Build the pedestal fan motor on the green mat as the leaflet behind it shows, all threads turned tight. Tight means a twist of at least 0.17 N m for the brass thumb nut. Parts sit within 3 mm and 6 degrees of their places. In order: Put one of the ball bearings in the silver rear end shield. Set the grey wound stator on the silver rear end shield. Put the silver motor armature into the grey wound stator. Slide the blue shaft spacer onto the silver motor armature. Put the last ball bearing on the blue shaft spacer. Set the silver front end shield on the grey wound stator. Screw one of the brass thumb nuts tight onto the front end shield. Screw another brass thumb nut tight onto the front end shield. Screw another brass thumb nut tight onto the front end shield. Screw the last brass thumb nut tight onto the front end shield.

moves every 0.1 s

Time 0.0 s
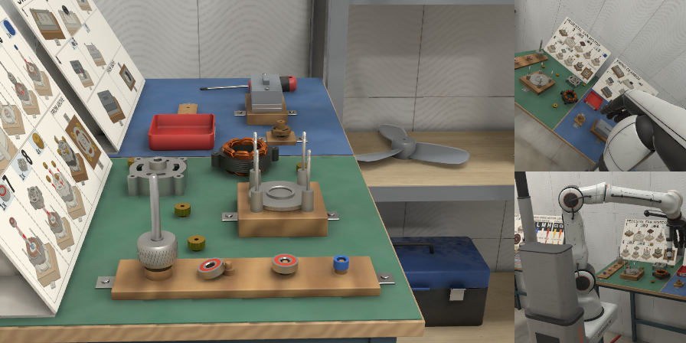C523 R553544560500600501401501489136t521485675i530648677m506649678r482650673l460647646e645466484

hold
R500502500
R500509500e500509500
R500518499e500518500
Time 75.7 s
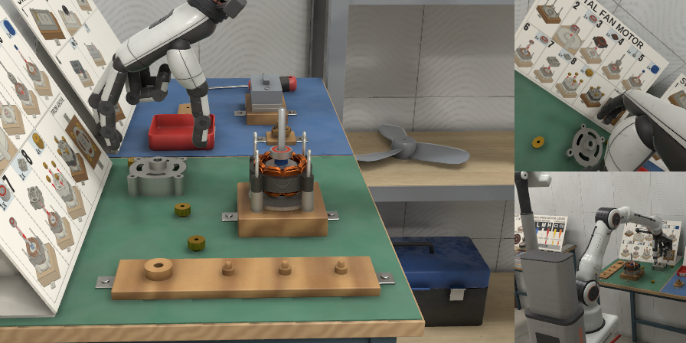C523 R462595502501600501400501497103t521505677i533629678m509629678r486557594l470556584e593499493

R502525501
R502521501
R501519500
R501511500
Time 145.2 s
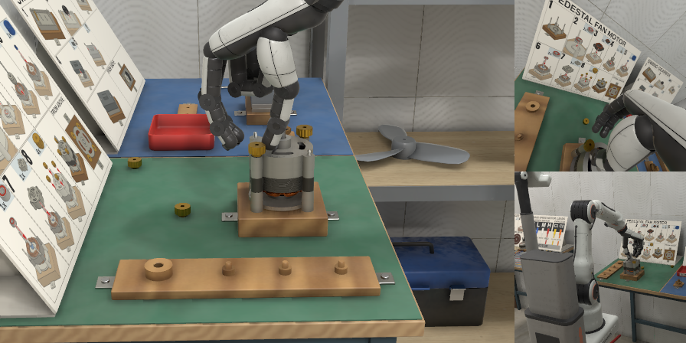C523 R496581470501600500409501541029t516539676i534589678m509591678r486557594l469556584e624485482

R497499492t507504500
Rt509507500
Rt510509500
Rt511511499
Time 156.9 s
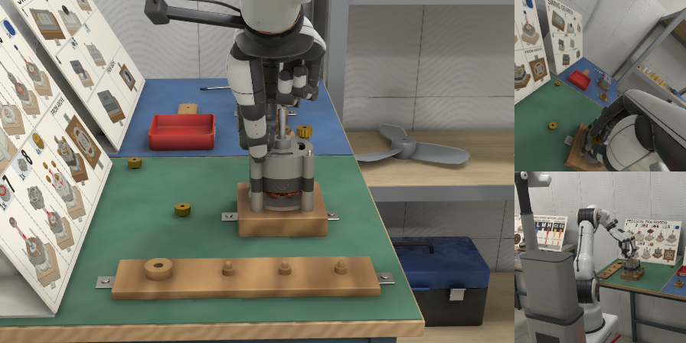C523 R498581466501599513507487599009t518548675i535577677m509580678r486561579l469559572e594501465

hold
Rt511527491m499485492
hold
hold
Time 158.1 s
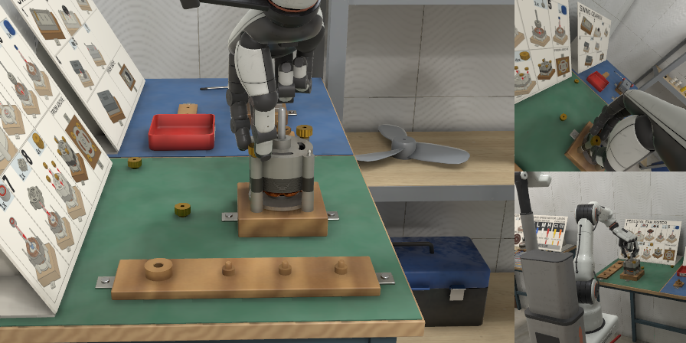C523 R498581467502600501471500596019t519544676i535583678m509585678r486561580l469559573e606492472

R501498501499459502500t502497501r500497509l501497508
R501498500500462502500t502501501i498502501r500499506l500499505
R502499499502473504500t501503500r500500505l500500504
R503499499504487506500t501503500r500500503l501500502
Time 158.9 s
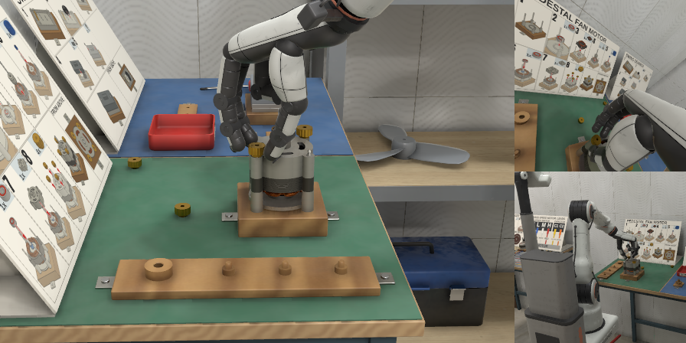C523 R499581466491599507422488561025t521544677i534589678m509590678r486558593l470556583e625485479

Rl500499501
Rl501499501
Rt500503500i500496500m500498500
Rt500505500i500494500m500496500
Ri500494500m500496500
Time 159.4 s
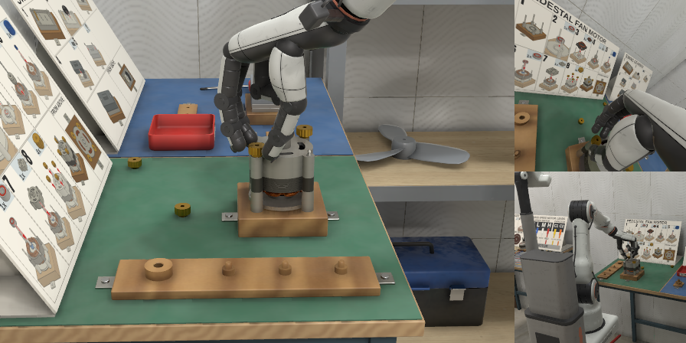C523 R499581466491599507422488561020t521546677i534586678m509588678r486557594l470555584e625485479

Rt500501500i500494499m500496500
Rt500499500i500494500m500496501
Ri500499500m500496501
Rm500495500
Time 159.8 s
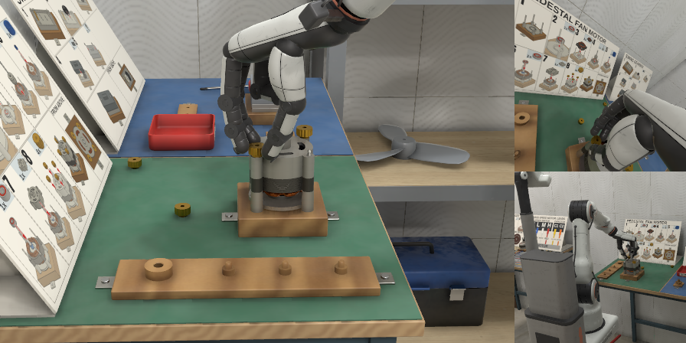C523 R499581466491599507422488561015t521545677i534581679m509582679r486557594l470555584e625485479

Rm500494499
Rt500502499i500498499m500498499
Rt501513497i499492498m500494497r500500498l500500498
Rt502524493i498488496m499490495r500500496l500500496
Rt503526492i497487496m499488494r500500496l501501496
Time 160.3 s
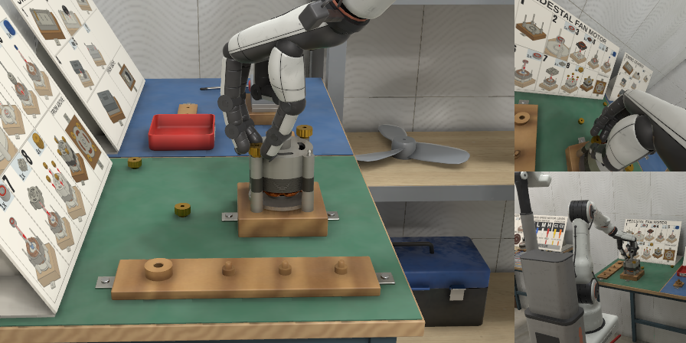C523 R499581466491599507422488561010t521549676i534580678m509580678r486557591l470555582e625485479

R501499501500501500500t502520494i498490497m499490495r500500496l501501496
R501499501500507500500r500500496l501501496
R500499501501514500500t503522492i497489495m500489494r500500496
R500499501501516500500t503521493i497490496m500489495r500501496l500501497
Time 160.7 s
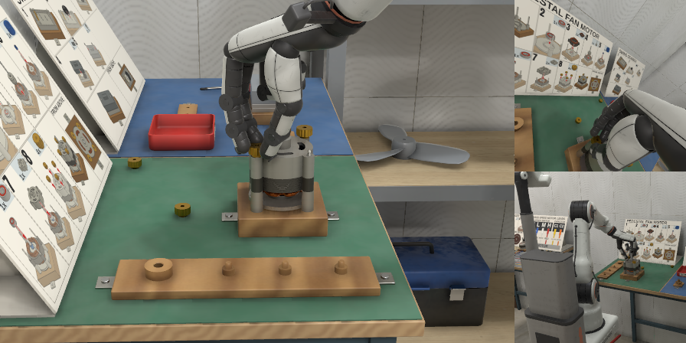C523 R499581466492599509431488571010t519548676i534579678m509580678r486557586l470557577e622485477

R500499501500516500500t504520493m500490495r500501496l500501497
R501499501500517500500i498491497m499489495r499501496l500501497
R501499502500517500500t507523493i497490496m499487494r499501496l500501497
R501499501500517499500t508526491i497488495m499485493l500501498
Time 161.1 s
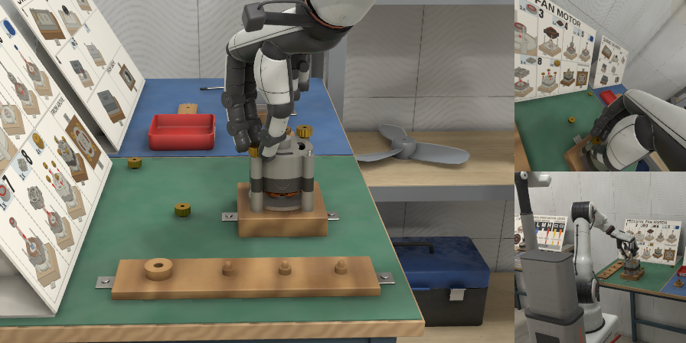C523 R498581466494599510451488586011t517548676i534579678m509581678r486558581l469558573e615488473

R501499501500517499500t510529490i497487495m499484492r500502498l500501498
R501499501501517500500l500501499
R500499501501517500500t510522493i497490496m499488494r500502499
R499499501500517499500t510523493i497489496r499502499
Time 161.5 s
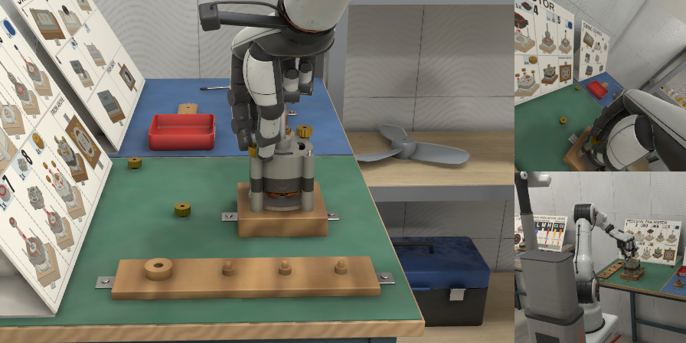C523 R499581466497599512474487596009t517549676i534579678m509579677r486560580l469559572e606492469

R499499501500516499500t511526491i496487495m499489495
R500499501500516500500t512529490i496486495m499487494
R500499501500517500500
R500499502500517500500
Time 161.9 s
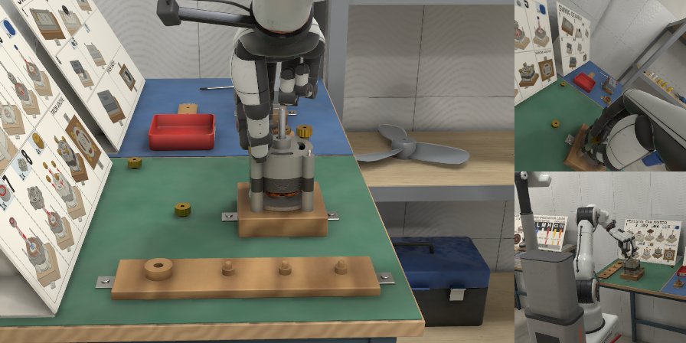C523 R498581466500599512499488599009t518549676i534578678m510580678r485561579l469560572e598498466

R501499502500516500500i497487494m498485492
R501500502500510500500
hold
Rt512529489m499486493
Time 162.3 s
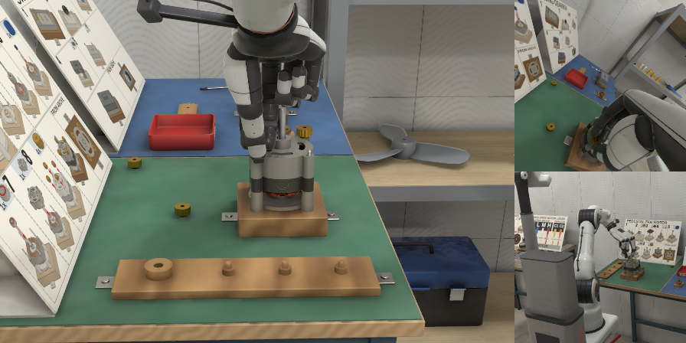C523 R498581466501599512510488599008t518549676i534577677m508580678r485561579l469560572e593501465

hold
hold
R501498502t507515496i498494498m500493497
Rt500499500i500499500m500499500
R501497502t500499500i500501500m500501500
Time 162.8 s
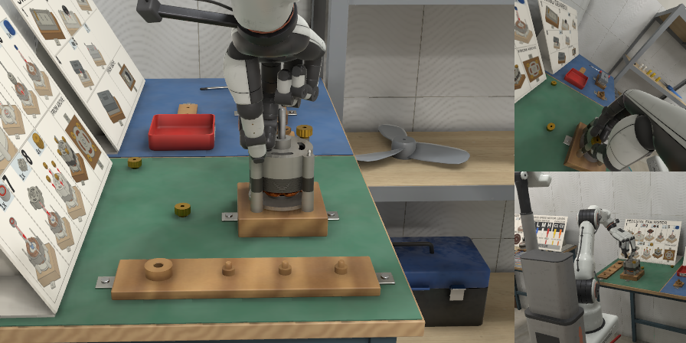C523 R498581466502599512510488599010t517548676i535578678m509581678r485561579l469560572e593501465

R501495502t500498500i500501500
R500485502500498500500i500502499m500502499
R498476503500494499500t501498500i500503500m500503500
R494479504499489499500t502493500i500511500m500510500r500498505l501498505
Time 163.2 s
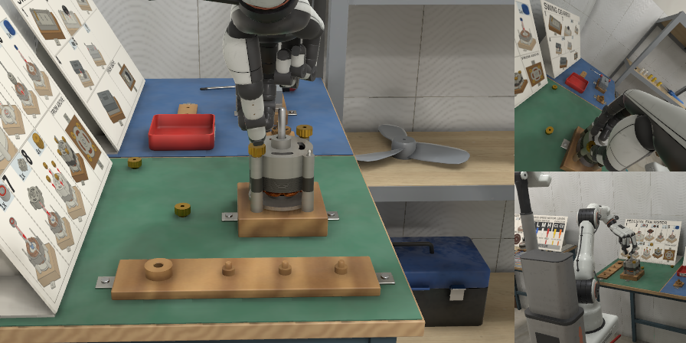C523 R497574467502599512504488599016t518545676i535581677m508584678r485561580l469559572e595500465

R490490505499485499500t503490500i499515501m500513500l500498504
R490498505499483500500t503493500r500497509l501497508
R490501505498482500500r500499506l500499505
R490501505498482500500r500500505l501500504
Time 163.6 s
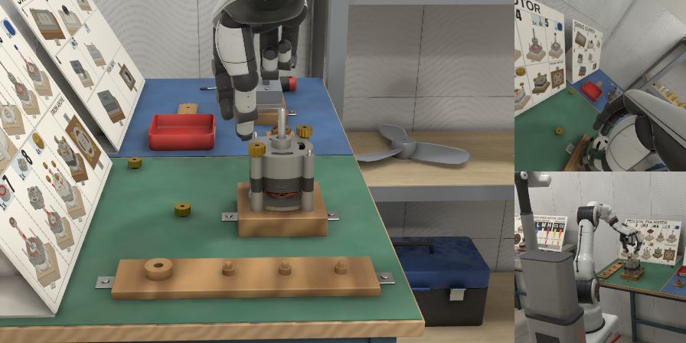C523 R492573469501599510478490597037t521537676i534595678m508596678r485558589l469556580e599496468

R489502506498482500500r500500503l501500502
R490503505498482500500r500499504l501500502
R490503506498482500500r500500503l500500502
R490502505498482500500r500499502l500500502
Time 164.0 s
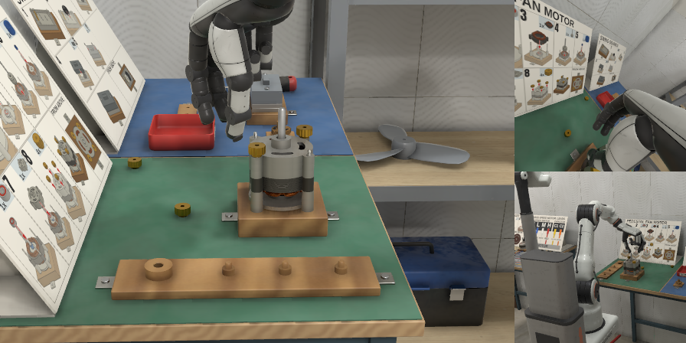C523 R487575471501600508453493588037t521537676i534595678m508596678r486558593l469556583e604493472

R490502505498482501500
R490503505498482501500l501499501
R490503506498482500500l501499501
R490503506498482500500
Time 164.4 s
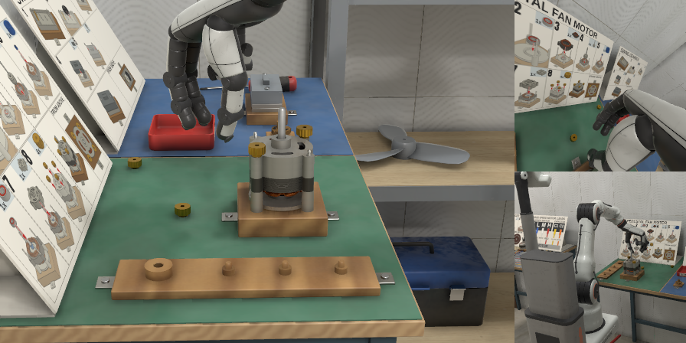C523 R482577473500600506431496572037t521537676i534595678m508596678r486557594l470555584e607491475

R490502505498482500500
R490503505498482500500
R489503505497482500500
R490504505497482500500
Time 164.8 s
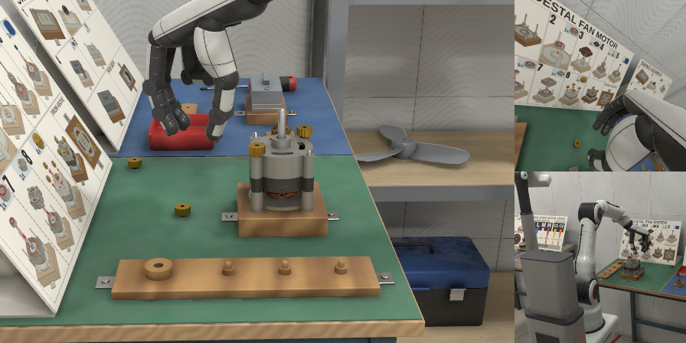C523 R478578475501600503414499550037t521537676i534595678m508596678r486557594l470555584e608490479

R490506505498483501500
R491512505498485501500
R492518504498486500500
R496513503498492501500
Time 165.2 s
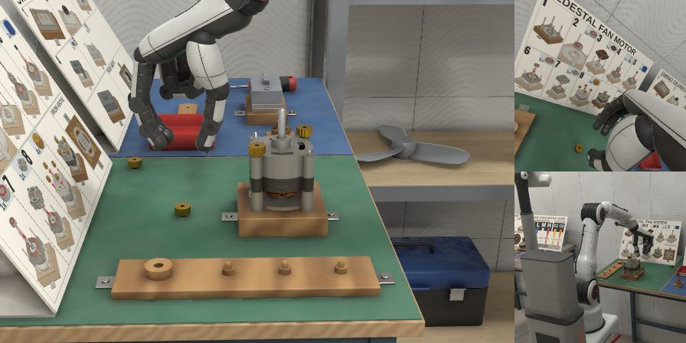C523 R473584476502600501405501530037t521537676i534595678m508596678r486557594l470555584e606491481

hold
hold
hold
R501500500500500500500
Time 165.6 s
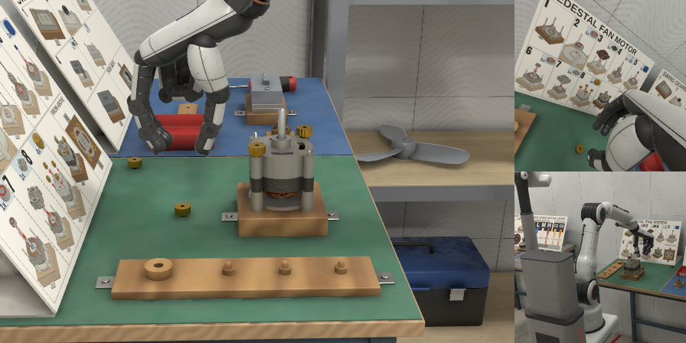C523 R474585477500600500405500530037t521537676i534595678m508596678r486557594l470555584e606491482

hold
R500509500
R500526500
R501538500
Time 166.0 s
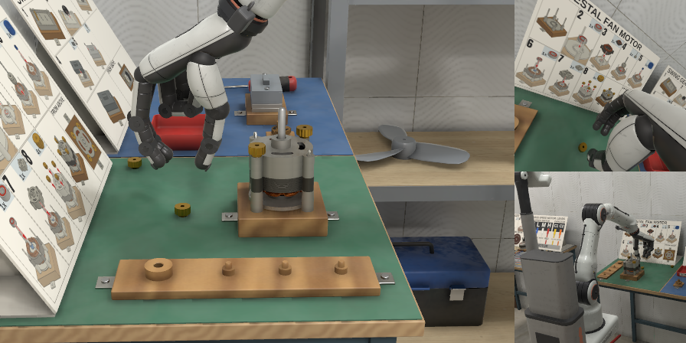C523 R473592476501600501404500530037t521537676i534595678m508596678r486557594l470555584e604492482

R501538500
R501533500
R501527500
R501518500
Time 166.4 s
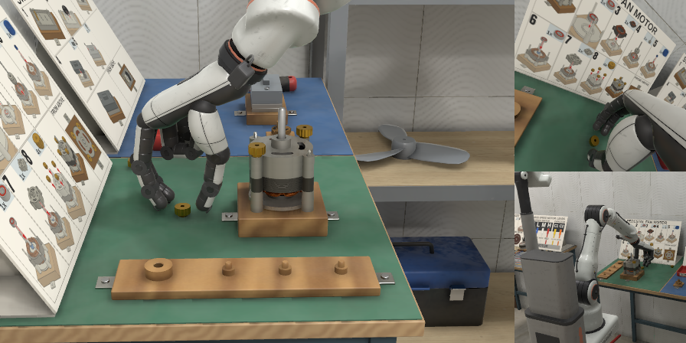C523 R473606476501600500404501530037t521537676i534595678m508596678r486557594l470555584e599495481

hold
hold
hold
hold
R501500501t500502500i500497500m500498500
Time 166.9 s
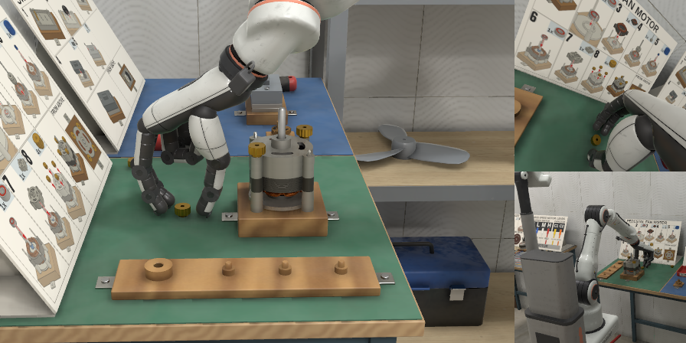C523 R473607476500600500404500530037t521537676i534595678m508596678r486557594l470555584e598495481

Rt500504500i500495500m500495500
Ri500495500
Rt500504500i500495500m500495500
Rt500503500i500495500m500495500
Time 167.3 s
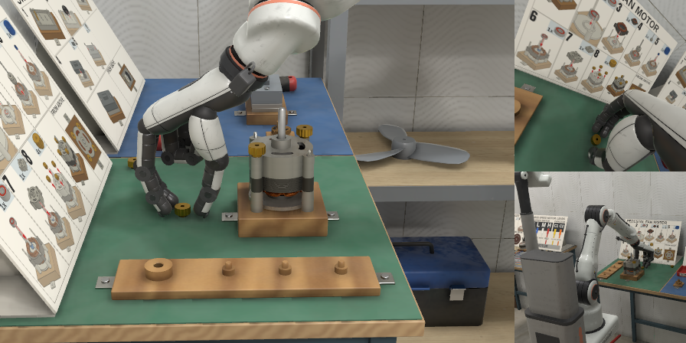C523 R474607476500600500404500530027t521541676i534589678m508590678r486557594l470555584e598495481

Rt500503500i500495500m500495500
Rt500503500i500495500m500495500
R501499500t500504500i500495500m501495500
Rt500504500i500495500m501495500
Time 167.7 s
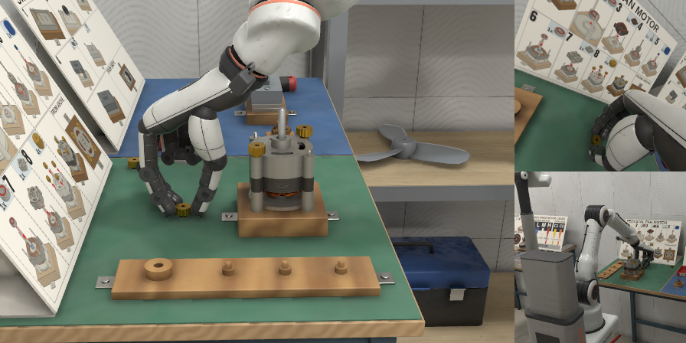C523 R474607476500600500404500530016t521545676i534583678m509583678r486557594l470555584e598495481

Rt500504500i500494500m500495500
Rt500499500i500499500m500495500
Rt500502499i499498499m500499499
Rt501507498i499497498m500499498r500501497l500500498
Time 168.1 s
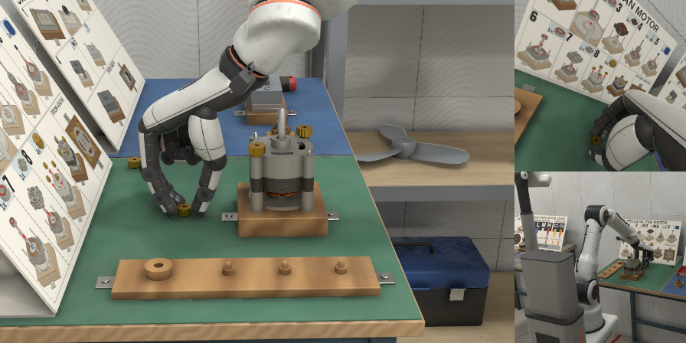C523 R474607476500600500404500530014t521545676i534581678m509580678r486557594l470555584e598495481

Rt501510497i499496498r500500496l501501496
R501495500t501507498i499497499r500500496
R501479500t501506499i499496499m500498500r500500496l501501496
R500462500r500500496l501501497
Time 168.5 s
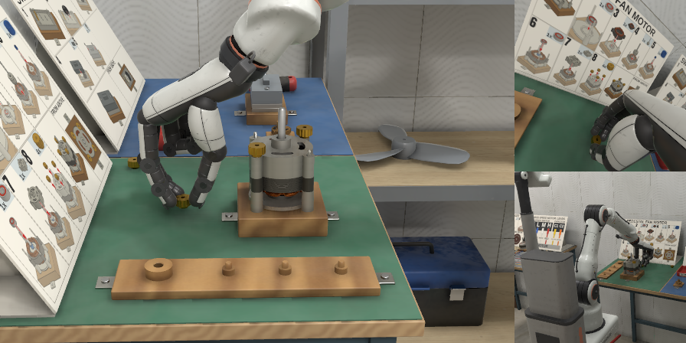C523 R473602476500600500404500530012t521547676i534581678m509581678r486557588l470557579e600494481

R502453500500498500500t502506499m500497499r500501496l501501497
R505454500500496499500t502507498i499495498r500501496l500501497
R509455499500491499500t502508498m499496498r500501496l500501497
R514458498500486500500t501509498r500501496l500501497
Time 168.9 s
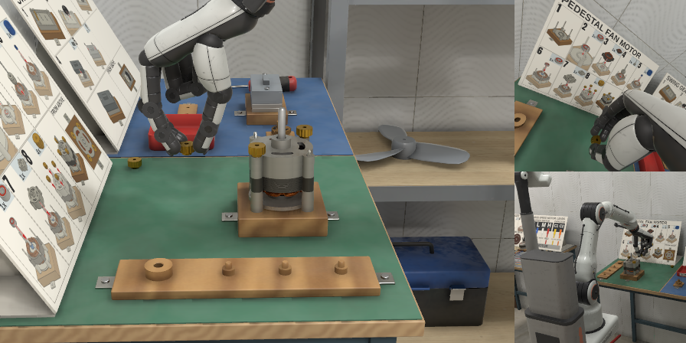C523 R476582476500600501402500520012t521547676i534581678m509580677r486558583l469558575e608490482

R518465497499483500500r500501496l500501497
R520473497499482499500r500501497
R519480497499482499500
R520484496499481500500t502508498i499494498r499502499l500501499
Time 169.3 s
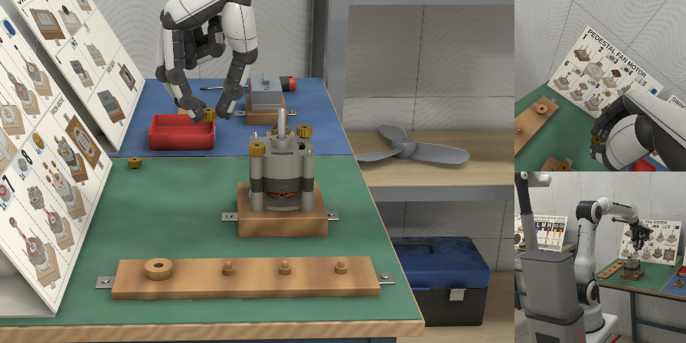C523 R484571474500600501400500493011t521548676i534581678m508580677r486559580l469559573e618486485

R520487497499481500500
R520489497499481499500
R520491497499481499500
R520492497499481499500
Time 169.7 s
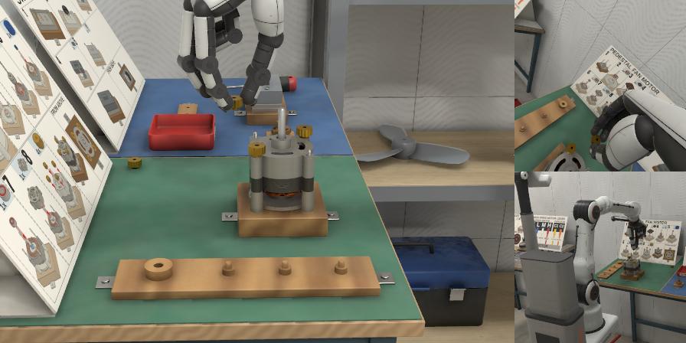C523 R492567472499600501406500465011t521548676i534581678m508580677r486560580l469560572e624485486

R520493497499481499500
R520494497499481499500
R520494497499481499500
R520494497499481499500
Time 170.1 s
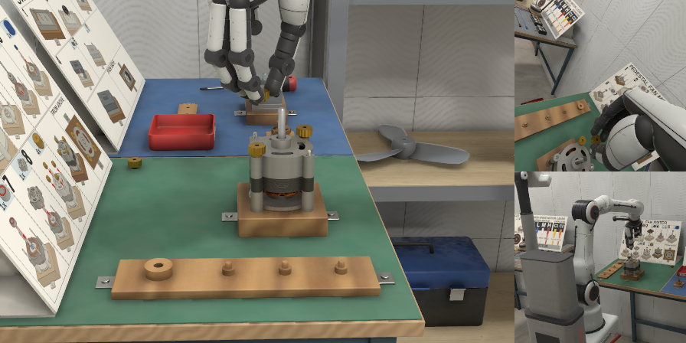C523 R500564470499600501420500440011t521548676i534581678m508580677r486560580l469560572e627484487

R520497497499481499500
R520499498500482498500
R520501497500482498500
R519505497499481498500
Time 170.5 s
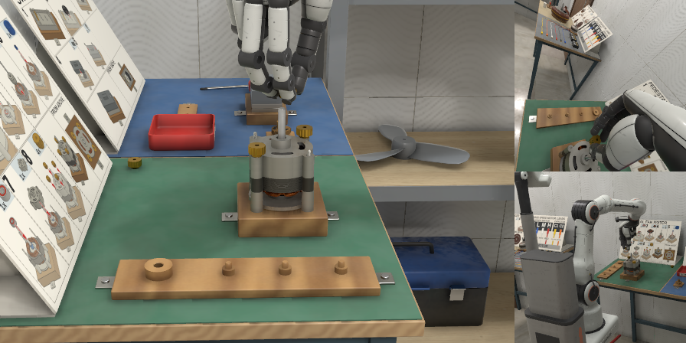C523 R509563469499600501439500420011t521548676i534581678m508580677r486560580l469560572e628484487

R519514497499482498500
R518523498500483498500
R513530499500489499500
R507531500499495499500m500498499r500501499
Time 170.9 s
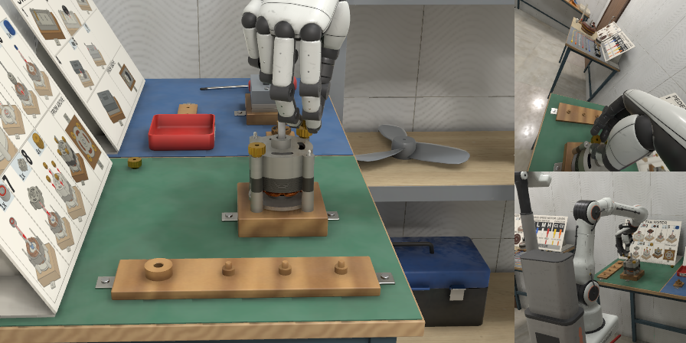C523 R515574468499600501457501410011t521548676i534581678m508580677r486560580l469560572e625484488

R503520500499498499500
hold
R501499500
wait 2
R501500500
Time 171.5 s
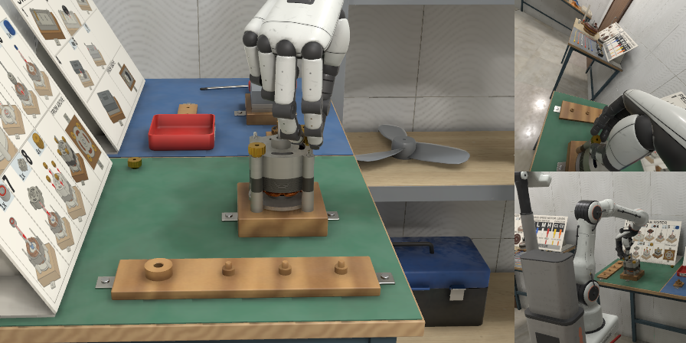C523 R515578468500600500458500409011t521548676i534581678m508580677r486561579l469560572e623485488

R501502500
R501503500
R501503500
R501502500
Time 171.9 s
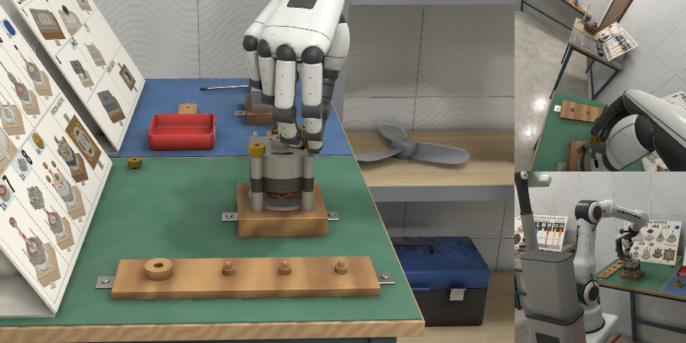C523 R515579467500600500458500409011t521548676i534581678m508580677r486561579l469560572e623485488

R501502501
R501503501
R501503501
hold
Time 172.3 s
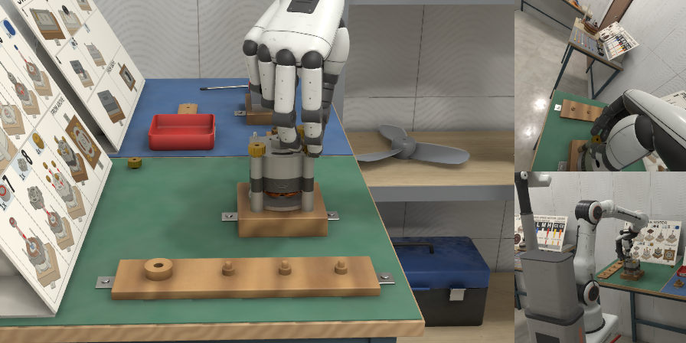C523 R515580467500600500458500409011t521548676i534581678m508581677r486561579l469560572e623485488

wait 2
R501500500t501504499i499497499m500499500
R500500500t500499500i500499500m500499500
R492501501i500501500m500501500
R485501501501500500500t500499500i500502500m500502500
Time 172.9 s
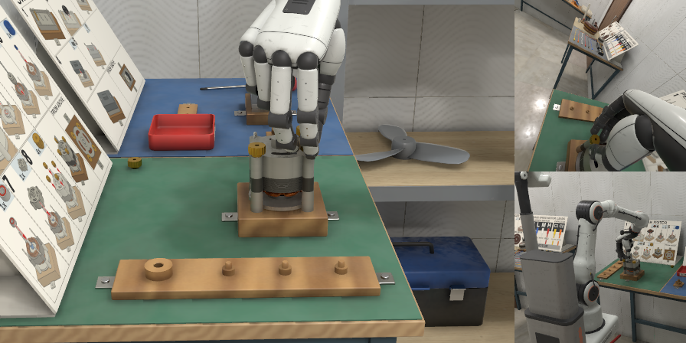C523 R513581468500600501458501409015t521545677i535583678m508581677r486561579l469560572e621485489

R485500496t499499500i500502500m500504500
R492499491500500500500t500498500i500502500m500504500
R502499492t500495500i500507500m500508500r500498506l501497504
R508499495t501496500r500498505l502495505
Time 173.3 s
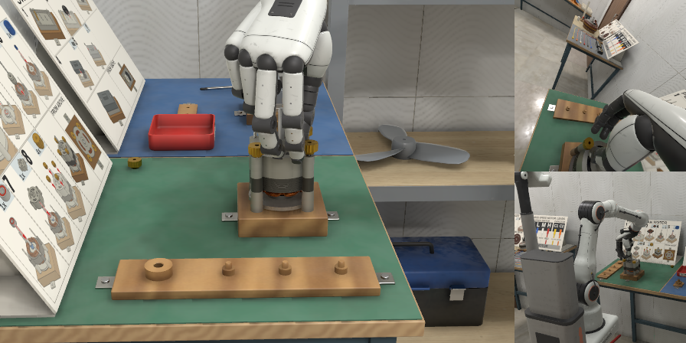C523 R510581465501600501458501409025t518541677i534587678m508588677r486559582l469558574e618486488

R511499495t503497500r500497510l501498505
R512499495t505499500l500499503
R512499494t506502499i499501500r500500505l500500502
R512499494t507506499r500500503l500500502
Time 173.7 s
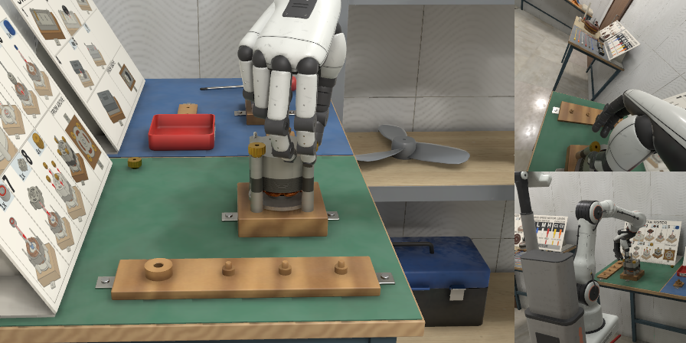C523 R514581463500600501458501409036t519533677i534590678m509591678r486557590l469556579e622485488

R511499494t507509499r500500503l501500502
R512499497t505510499r500500503l501500502
R513499511t502509499r500500502l501500502
R513499525t499503500l500500503
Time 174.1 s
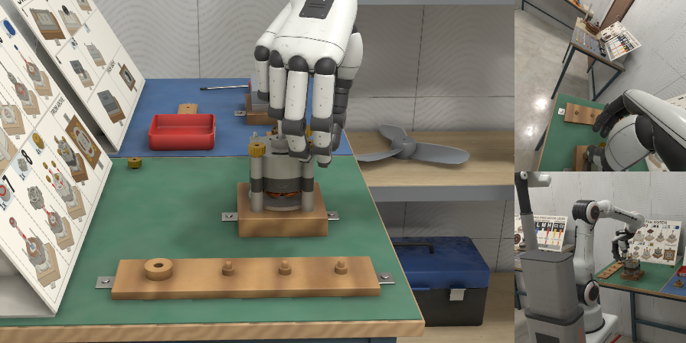C523 R519581465500600501458501409026t525543676i533591678m509591678r486557593l470556582e626484487

R505499522t497500500
R495500512l500500502
R490501508t498499500
R489500508m500492498l501500501
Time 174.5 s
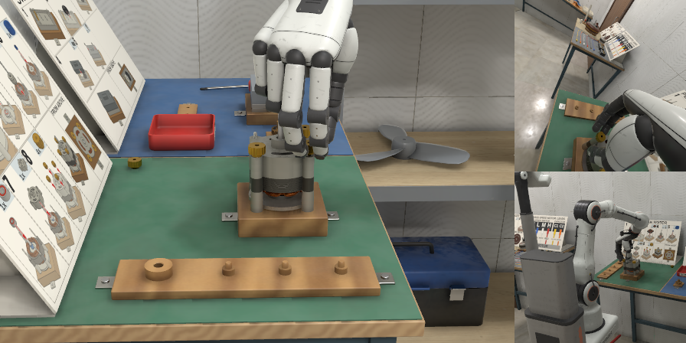C523 R517581470500600500459500409030t522542676i533591678m509597679r486557594l469556584e625484488

R489500508m500491498
R490500507m500491498
R490500507i499495499m500494498
R489500505m500501500
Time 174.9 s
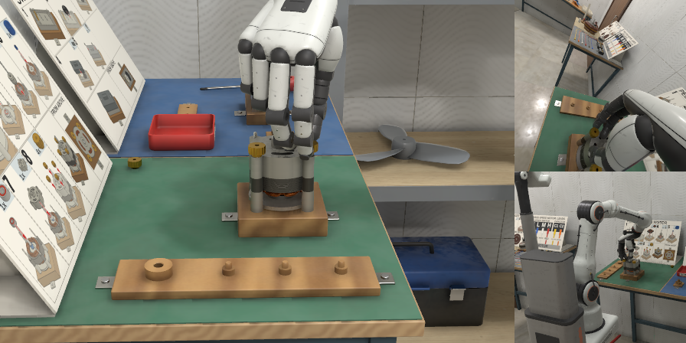C523 R513581472501600500459501409028t522542676i535597679m509587677r486557594l470556584e620486489

R489500491i499490498m500503501
R491500477i499490498m500504501
R498499479i499496499
R506499490i500502500
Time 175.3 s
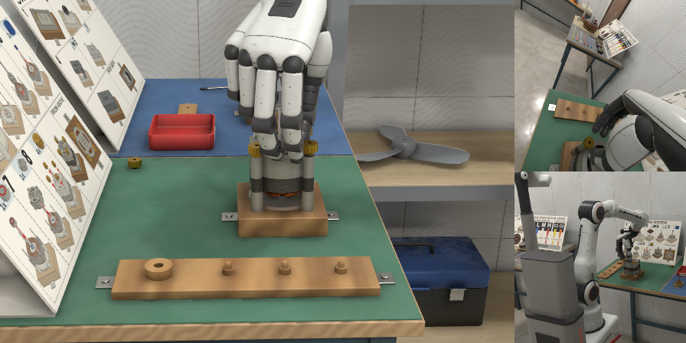C523 R510581465501600502458502409028t520540677i533588677m509591678r486557594l470556584e617486488

R511499495
R512499494t503503500
R512499493t505505500
R512499493t507507499
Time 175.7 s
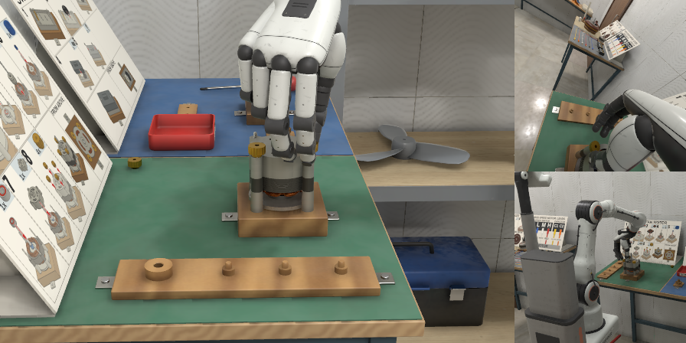C523 R514581464500600502458501409035t516534678i534590678m509591678r486557594l470556584e622485488

R512499493t509511499
R512500496t507513498
R512499511t504512498
R512499524t500505499
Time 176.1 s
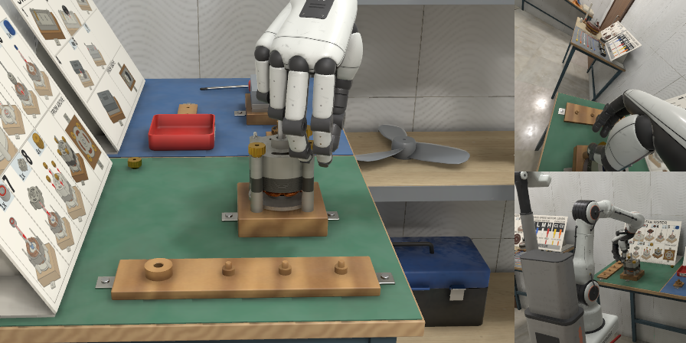C523 R519581465500600501458501409022t525547676i534590678m509591678r486557594l470556584e626484487

R504498521t497497500
R495500512t497495501
R490501508m499494499
R490501508m499492498
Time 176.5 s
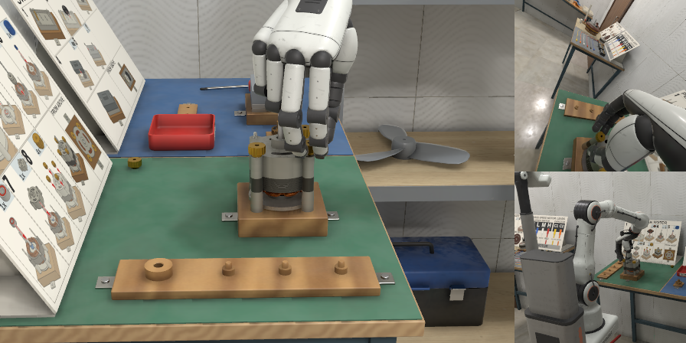C523 R517581470500600500459500409029t522543677i534591678m509596680r486557594l470556584e625484488

R490500507t499499500m499491497
R490499507i500499500m500491497
R489499508
R489500505i498493499m500501500
